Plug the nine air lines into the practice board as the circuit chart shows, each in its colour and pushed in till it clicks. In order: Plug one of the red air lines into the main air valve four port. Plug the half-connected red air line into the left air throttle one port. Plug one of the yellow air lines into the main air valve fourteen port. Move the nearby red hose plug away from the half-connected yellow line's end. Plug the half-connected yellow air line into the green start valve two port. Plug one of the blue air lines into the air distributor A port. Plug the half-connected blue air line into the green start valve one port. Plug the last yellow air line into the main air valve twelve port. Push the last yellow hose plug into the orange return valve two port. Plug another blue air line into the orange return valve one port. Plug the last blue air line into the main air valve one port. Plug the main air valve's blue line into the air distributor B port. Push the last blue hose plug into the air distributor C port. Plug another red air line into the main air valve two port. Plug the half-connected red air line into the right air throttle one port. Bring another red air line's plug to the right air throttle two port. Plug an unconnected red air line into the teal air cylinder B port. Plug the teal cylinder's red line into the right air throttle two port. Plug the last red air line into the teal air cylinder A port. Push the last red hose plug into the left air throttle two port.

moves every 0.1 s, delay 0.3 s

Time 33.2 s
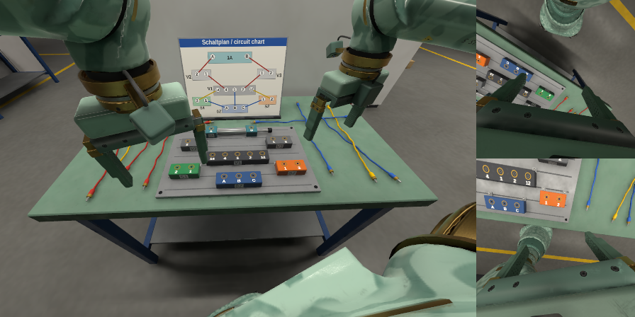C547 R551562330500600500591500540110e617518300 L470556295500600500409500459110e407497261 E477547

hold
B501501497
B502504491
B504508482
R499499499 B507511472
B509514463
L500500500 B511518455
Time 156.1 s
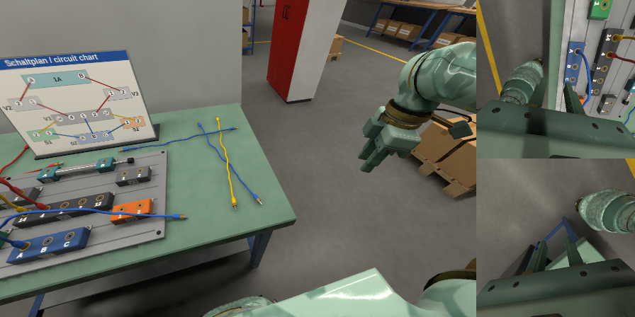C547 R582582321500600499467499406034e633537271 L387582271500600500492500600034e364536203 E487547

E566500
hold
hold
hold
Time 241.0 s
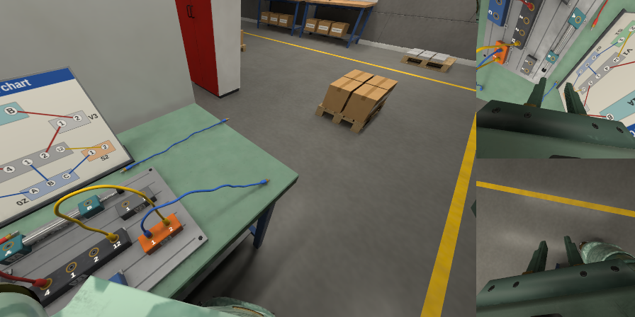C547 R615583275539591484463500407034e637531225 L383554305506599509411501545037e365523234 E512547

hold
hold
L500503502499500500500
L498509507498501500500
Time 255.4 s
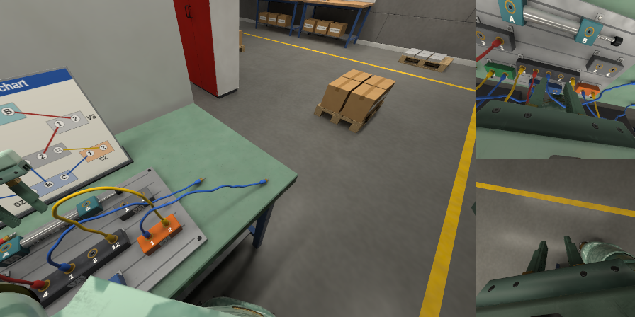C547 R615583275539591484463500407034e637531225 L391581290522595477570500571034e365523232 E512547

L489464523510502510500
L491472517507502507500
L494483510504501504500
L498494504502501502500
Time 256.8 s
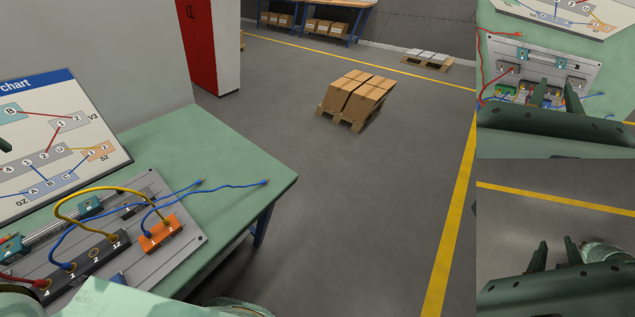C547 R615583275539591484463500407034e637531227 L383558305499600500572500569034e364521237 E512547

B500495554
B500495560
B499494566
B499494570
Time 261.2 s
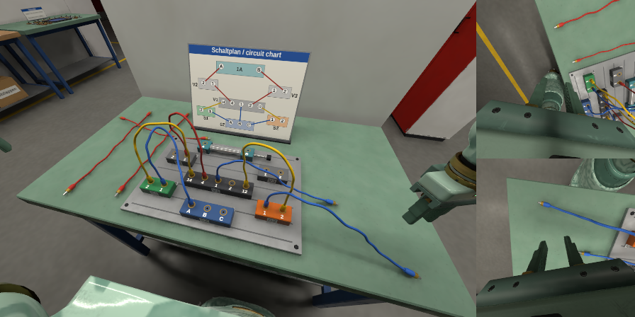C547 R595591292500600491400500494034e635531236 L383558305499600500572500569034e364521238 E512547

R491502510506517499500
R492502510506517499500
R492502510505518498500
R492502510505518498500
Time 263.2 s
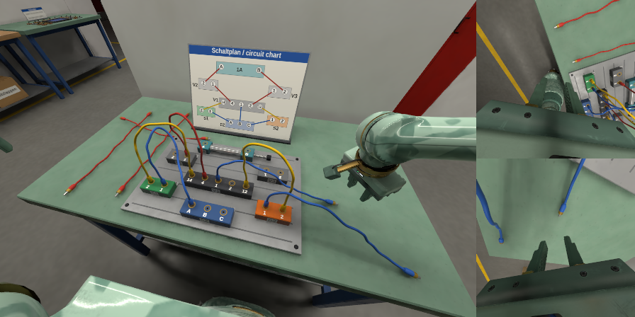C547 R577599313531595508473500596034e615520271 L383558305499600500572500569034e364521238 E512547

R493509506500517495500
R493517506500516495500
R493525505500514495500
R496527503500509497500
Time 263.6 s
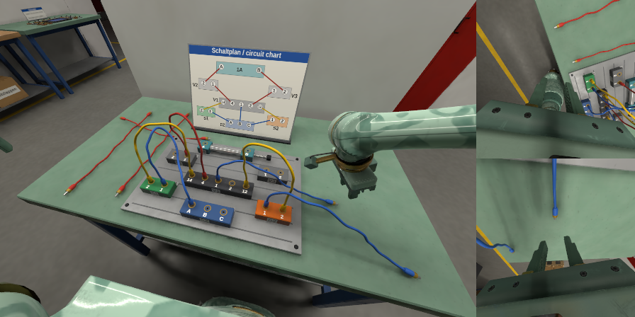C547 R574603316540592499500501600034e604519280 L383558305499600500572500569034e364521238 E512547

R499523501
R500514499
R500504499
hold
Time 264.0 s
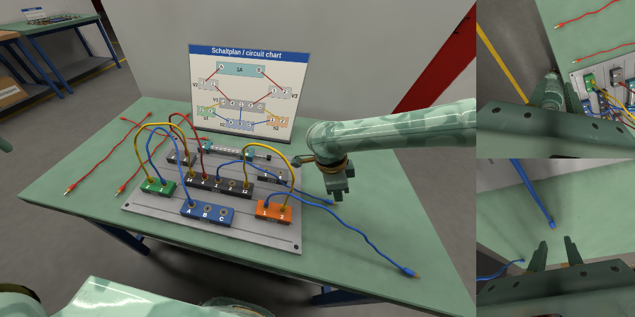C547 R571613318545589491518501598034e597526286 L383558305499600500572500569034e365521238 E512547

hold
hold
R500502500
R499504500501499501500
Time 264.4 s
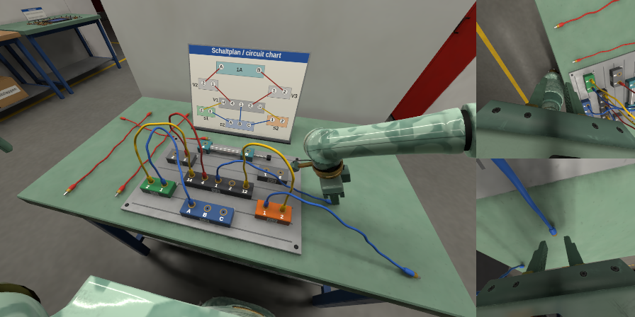C547 R571616318545589492518500598034e597527286 L383558305499600500572500569034e365521238 E512547

R499505500501498502500
R499505500500498502500
R499505500500498502500
R500505500500498502500
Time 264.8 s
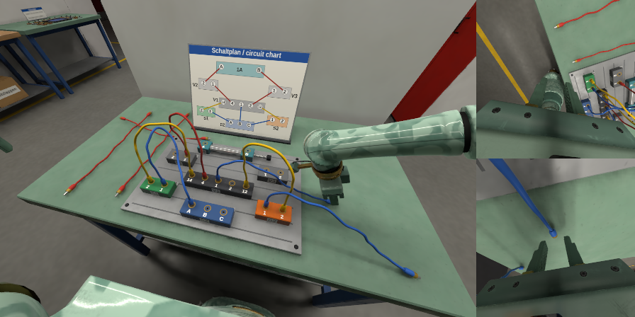C547 R571617318543590493516500599034e598528286 L383558305499600500572500569034e365521238 E512547

R500505499500498501500
R499505499
R499505500
R500505501501500501500
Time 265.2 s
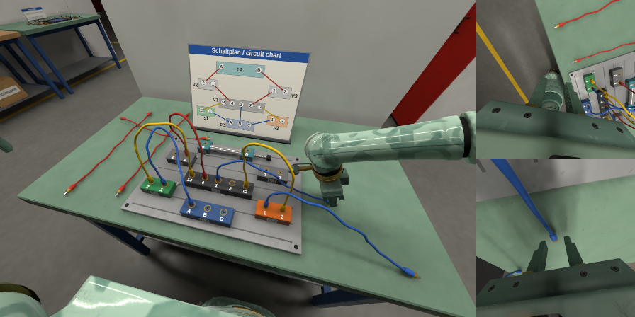C547 R571620318541591494513501599034e599530286 L383558305499600500572500569034e364521238 E512547

R500505500
R500505499
R500505499
R500505500
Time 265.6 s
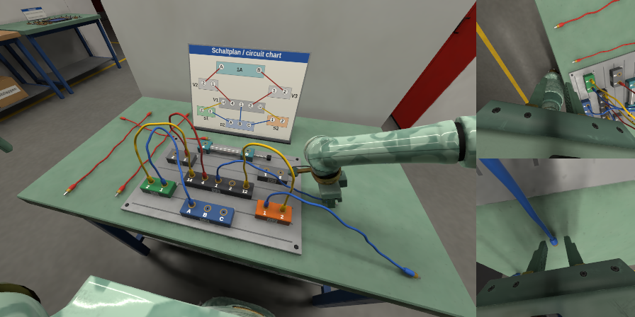C547 R570622318541591495513500599034e599532286 L383558305499600500572500569034e364521238 E512547

R500505500
R500505500
R500505500
R500500499500500500497
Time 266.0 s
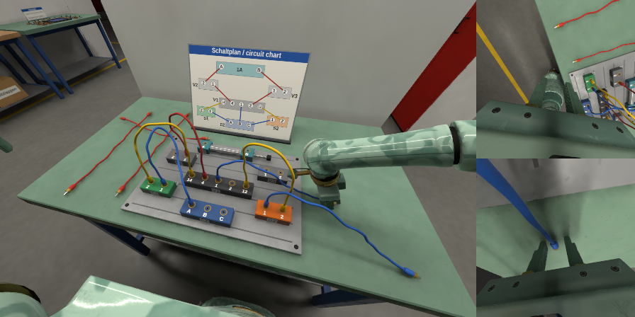C547 R570625318541591495513500599034e599533286 L383558305499600500572500569034e365521238 E512547

hold
hold
hold
hold
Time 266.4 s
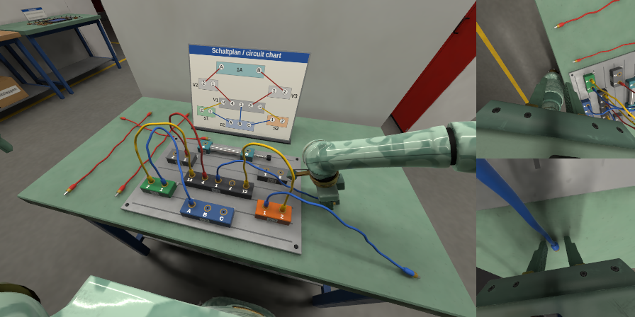C547 R570625318541591495513500599031e598533286 L383558305499600500572500569034e364521238 E512547

hold
R500500500500500500469
hold
hold
hold
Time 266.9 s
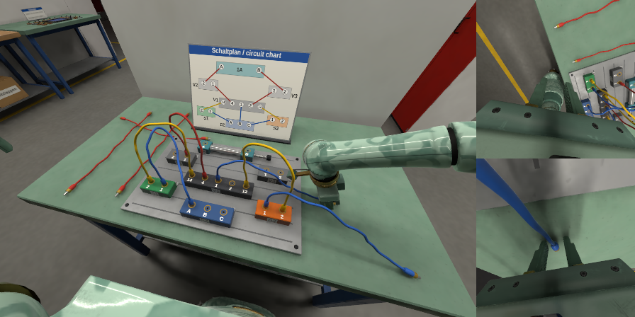C547 R570625318541591495513500599017e598533286 L383558305499600500572500569034e365521238 E512547

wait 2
R500488500500500502500
R499475500501500503500
R497468502501500504500
R494465505501501506500
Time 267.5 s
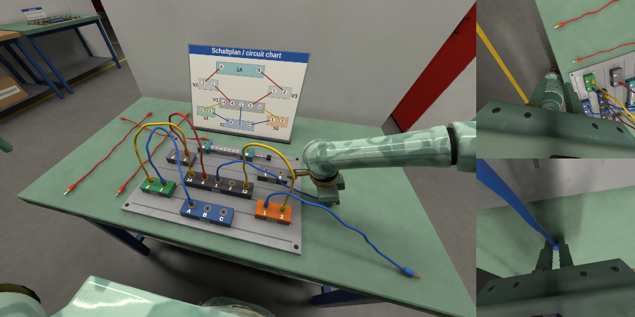C547 R570623318540592495513500599013e599532285 L383558305499600500572500569034e365521238 E512547

R487462512501502507500
R481460518501503508500
R477459522501503509500
R476458524502503510500
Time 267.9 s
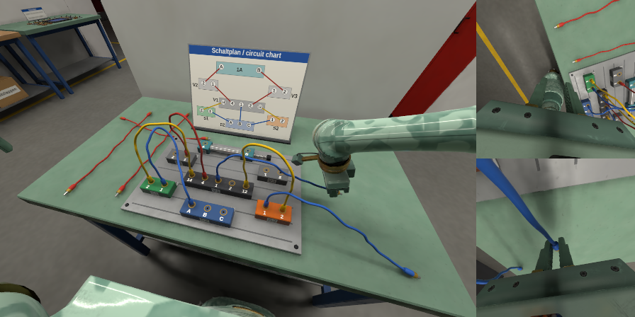C547 R567607321532595496514499599013e602523283 L383558305499600500572500569034e364521238 E512547

R476458524502503510500
R477458524502503510500
R477458524502503510500
R477457524503504509500
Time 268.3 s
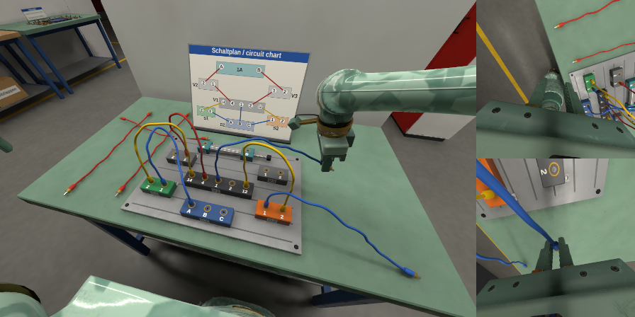C547 R557589331517598497519500598013e597516283 L383558305499600500572500569034e364521238 E512547

R476458523503504509500
R475458522503503510500
R471460517504503511500
R466463509504504512500
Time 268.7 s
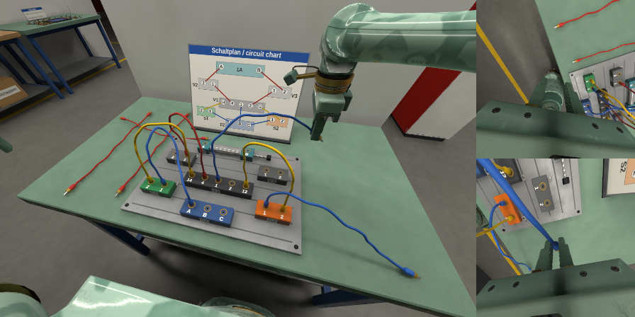C547 R546570342503600499525500597013e590510285 L383558305499600500572500569034e364521238 E512547

R461471493504504512500
R457482479504504512500e505486491
R458491469504503511500e511488489
R461498464503503510500
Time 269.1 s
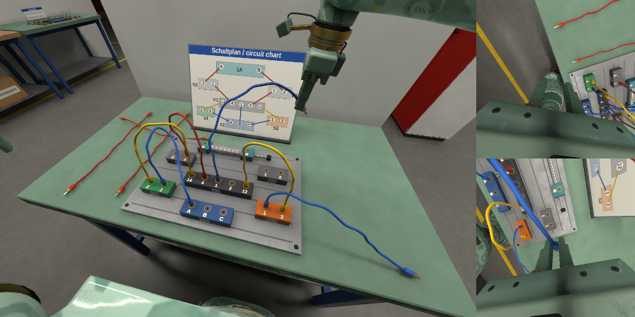C547 R531554345485599504530500595013e584506285 L383558305499600500572500569034e365521238 E512547

R462500462503503509500
R462500462503502509500
R461501461503502510500
R462504462504502510500
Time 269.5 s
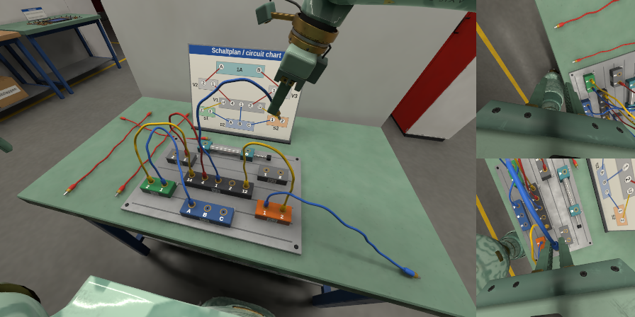C547 R513551331471595512535499594013e588501281 L383558305499600500572500569034e364521238 E512547

R463511466504502510500
R463519470504503511500e492497502
R468531479505503511500
R474541486505503510500
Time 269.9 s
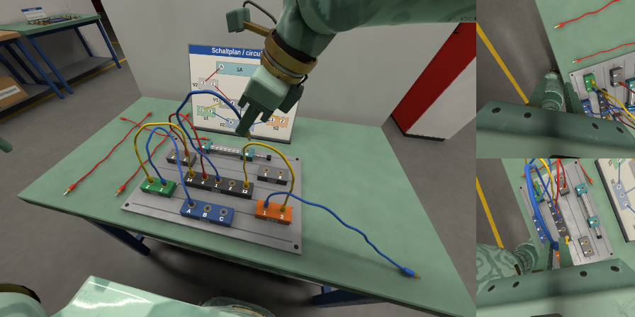C547 R496553315458589518538499592013e588499280 L383558305499600500572500569034e364521238 E512547

R480548493504503510500
R484550498504502509500
R485551499505501509500e494547522
R485550498505502509500e498562521
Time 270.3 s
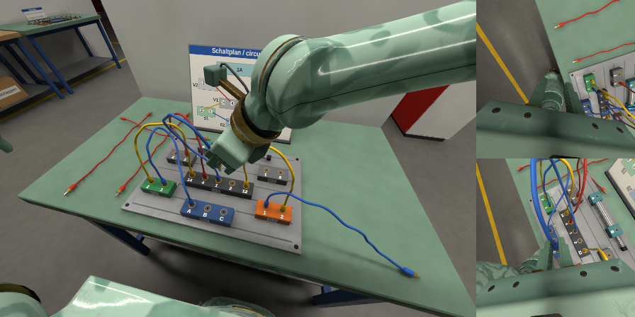C547 R484569308446580526543500590013e582503285 L383558306499600500572500569034e365521238 E512547

R486548498504502508500e499569516
R488545499504502507500e499566509
R493537499
R498525499501500502500
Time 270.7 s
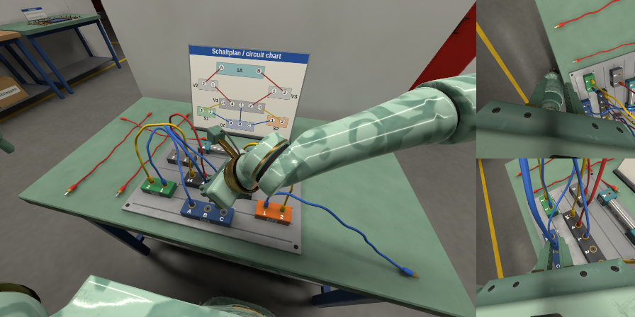C547 R477591308437571532546500589013e580528293 L383559306499600501572500569034e364522238 E512547

R500513498
hold
R501501499
hold
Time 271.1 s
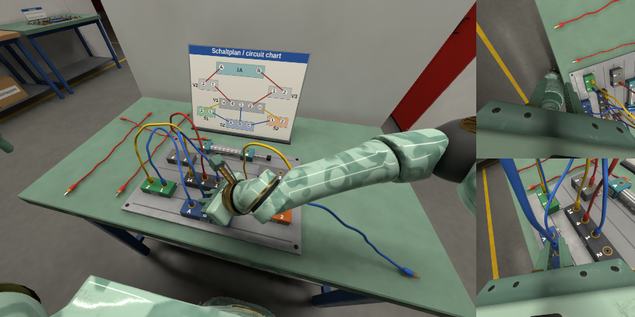C547 R475603308434567534547500588013e580542294 L383558306499600500572500569034e364522238 E512547

R500500500
hold
hold
R500502499
R500504499
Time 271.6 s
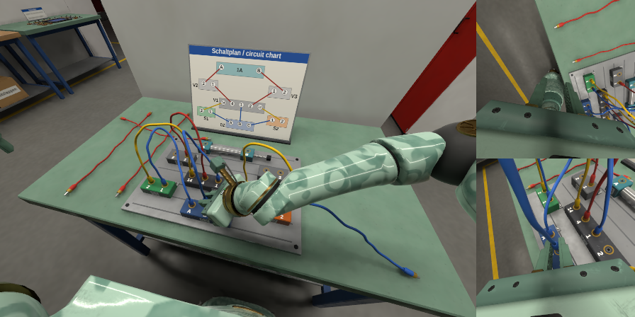C547 R475603308435567534547500588013e580542294 L383558306499600500572500569034e364522238 E512547

R499505500500500501500
R499505500
R500505500499500501500
R500504500
R500504499
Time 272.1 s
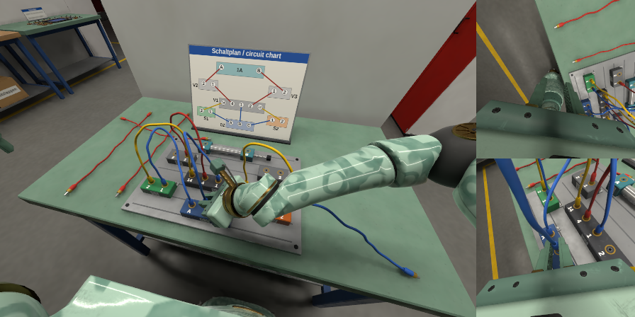C547 R475605308434567534547501588013e580545294 L383558306499600500572500569034e364522238 E512547

R500505499
R500505500
R500505500
hold
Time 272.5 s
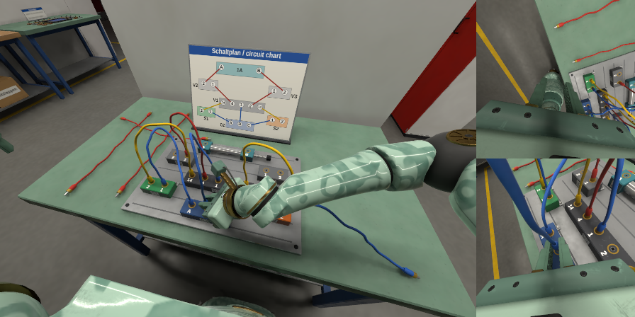C547 R474607307434567534547502588013e580547293 L383558306499600500572500569034e364522238 E512547

hold
hold
R500507500
R500512500
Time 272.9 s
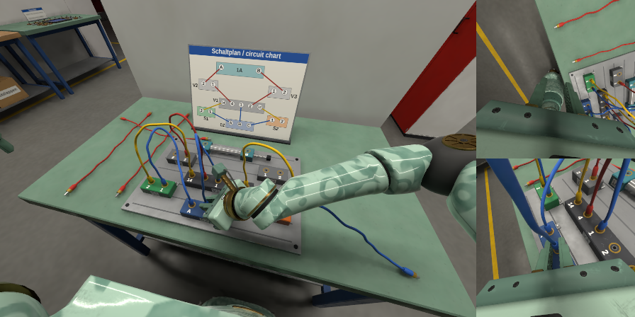C547 R475608308433566534547501589013e580548293 L383558306499600500572500569034e364522238 E512547

R500513500
R500516500
R500514500
hold
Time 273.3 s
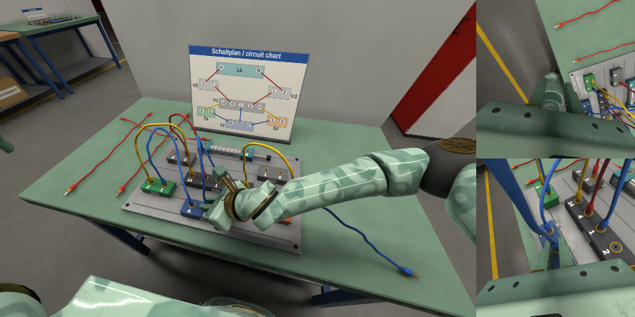C547 R474610308433566534546501589013e581551293 L383558306499600501572500569034e364522239 E512547

hold
R500509500
R500505500
R500502500
R500499500
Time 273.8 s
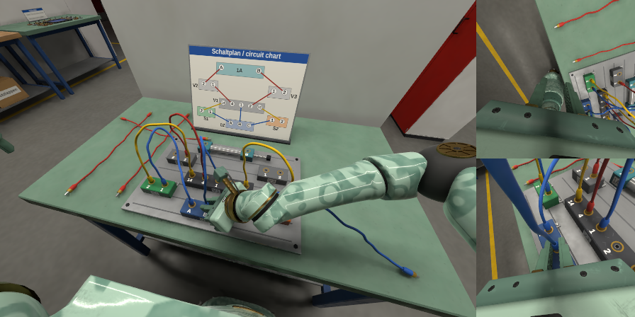C547 R475610308433565535546501589013e581551293 L383558306499600501572500569034e364522239 E512547

R500498500
hold
hold
R500499499
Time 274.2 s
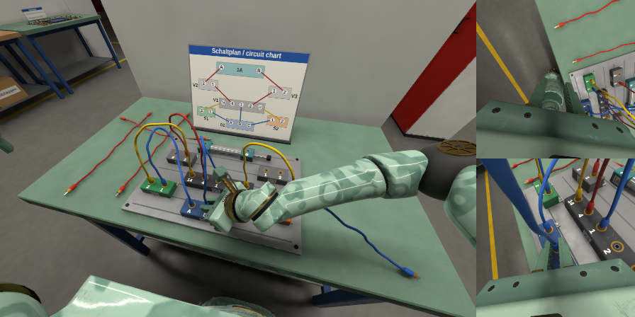C547 R475610307433567534547502588013e581550293 L383558306499600500572500569034e364522238 E512547

hold
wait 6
R500500499500500500514 L499506493
R502498499 L497514486
R508491495 L495521478
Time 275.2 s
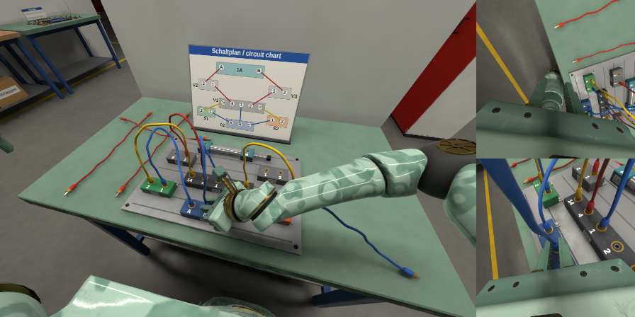C547 R475610307434567534547502588013e580550293 L383558306499600500572500569034e364522238 E512547

R516485491500500500505 L493525472
R519483489 L493526468
R517484490 L493526467e508512464
R510491494 L492527468e509516465
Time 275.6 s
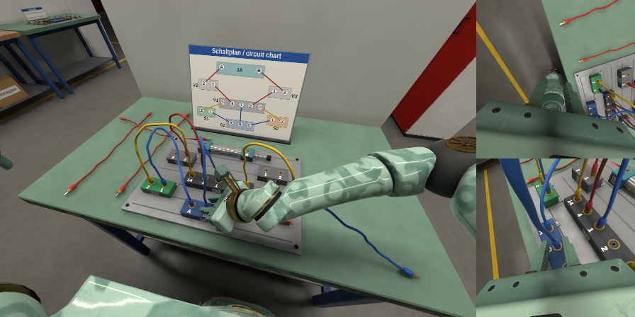C547 R478607305434567534547501588032e584547292 L381567297500600501572500569034e366524227 E512547

L493526471e510515469
R500500500 L495521478e508514477
L497515485
L499508492
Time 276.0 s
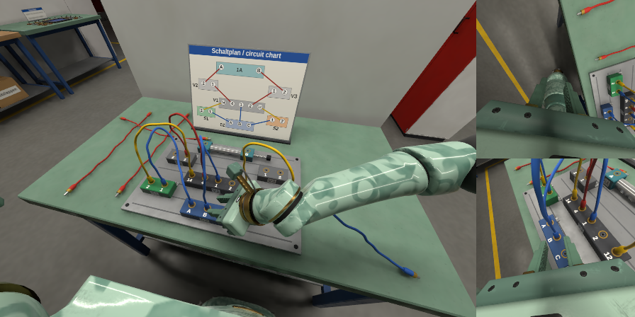C547 R483602303434567534547501588032e589544291 L378579283500600501572499569034e370530211 E512547

hold
hold
hold
B499503494
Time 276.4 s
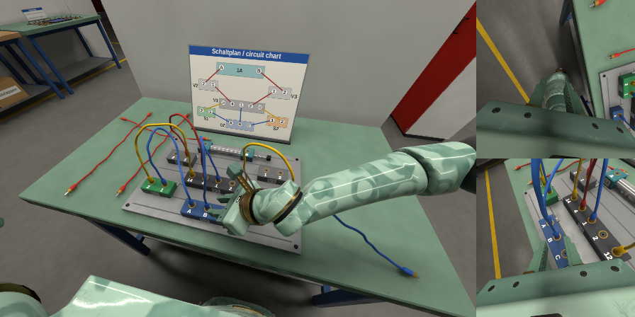C547 R483603303434567534547502588032e589544291 L378584279500600501572499569034e371533207 E512547

B498509482
B498516470
B497521459
B496526449
B496531441
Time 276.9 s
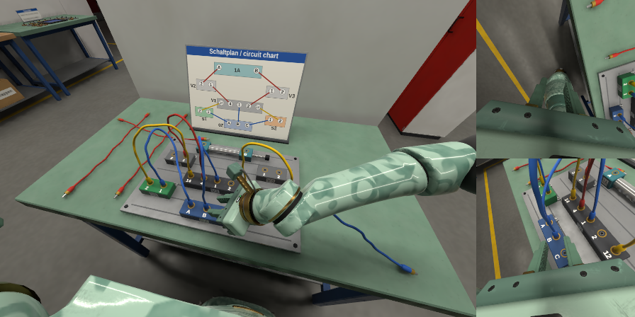C547 R483603303434567534547501588032e589544290 L378584279500600501572500569034e370533209 E512547

B496534434
B495536429
B495538426
B496539425
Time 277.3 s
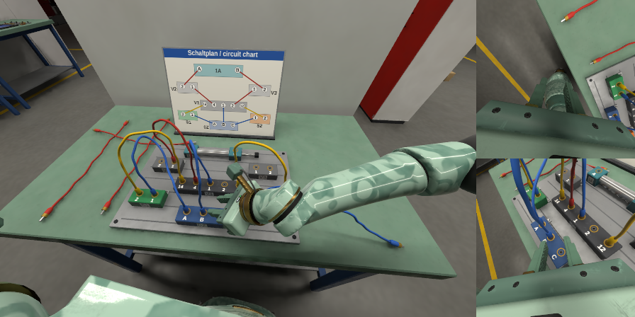C547 R483603303434567534547501588032e589544288 L378584279500600501572500569034e369533211 E512547

B496538427
B495536431
L500499500 B495533436
B496529443
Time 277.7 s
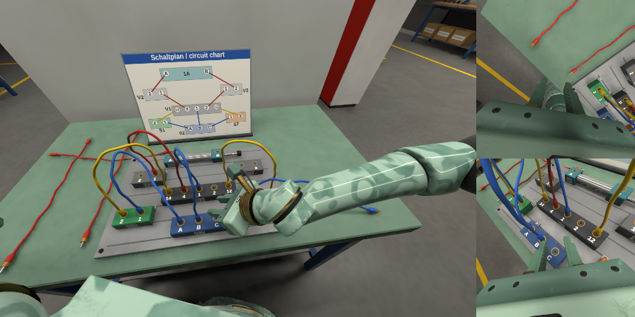C547 R483603303434567534547501588032e589544288 L378584279500600500572500569034e369533211 E512547

B497524453
B497519463
B498513474
B499507486
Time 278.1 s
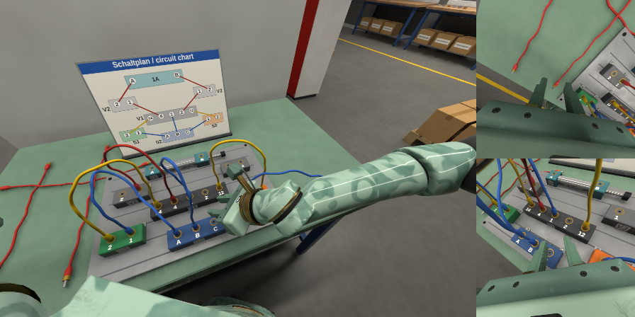C547 R483603303434567534547501588032e589544289 L378584279500600500572500569034e370533209 E512547

hold
hold
hold
hold
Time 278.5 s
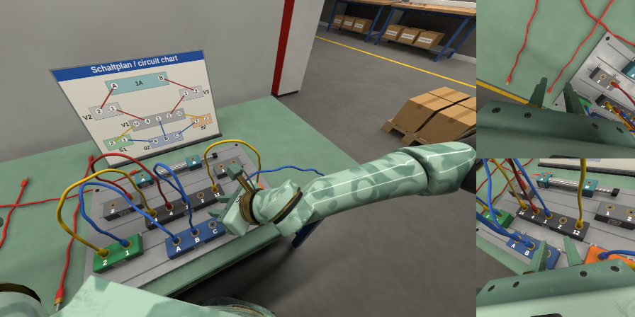C547 R483603303434567534547501588032e589544291 L378584279500600500572500569034e372533207 E512547

hold
R502489496498498497500
R505476492497496493500
R509466489496494490500
